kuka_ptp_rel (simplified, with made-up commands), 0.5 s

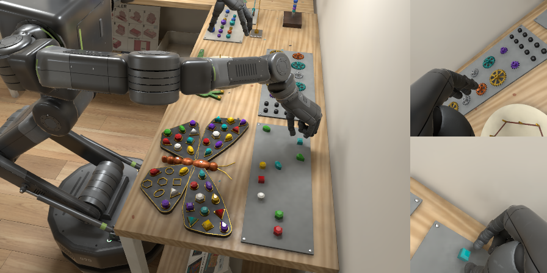R joints 107 11 -115 62 -106 54 -115, 698 -59 828, -1 -1 -100, 100 -4 0, 10, tips 15 29 125, 15 65 126, 7 44 74, -9 41 66, -21 39 59. L joints 84 60 -53 130 66 -98 60, 449 232 961, 0 0 -100, -100 0 0, 96, tips 15 12 123, 21 -106 124, 4 -106 125, -13 -107 122, -28 -104 102. Torso joints 192. Base. Camera 583 -776 1467, -15 71 -69, 98 20 0

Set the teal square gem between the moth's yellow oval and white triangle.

R: PTP_REL {A1 -0.41, A2 -0.39, A3 0.30, A4 -1.24, A5 0.61, A6 -0.50, A7 -1.49}
R: GRIP(9.7)
